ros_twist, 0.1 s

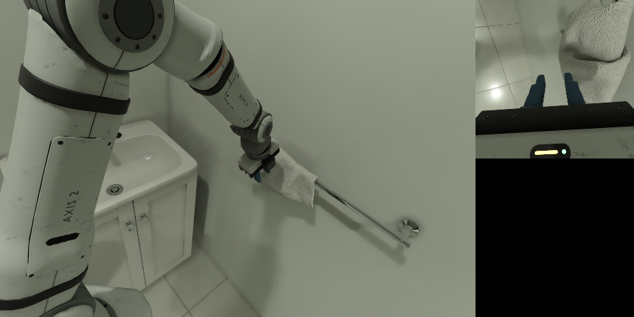R 476 -356 1057, 31 -31 -90, 63 -64 44, 30. Camera -71 -216 1532, 78 -9 -62, 2 -99 16

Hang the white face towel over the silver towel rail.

twist: {linear: {x: -0.079, y: 0.085, z: 0.145}, angular: {x: 0.16, y: 0.13, z: -0.01}}
gripper: {position: 0.070}
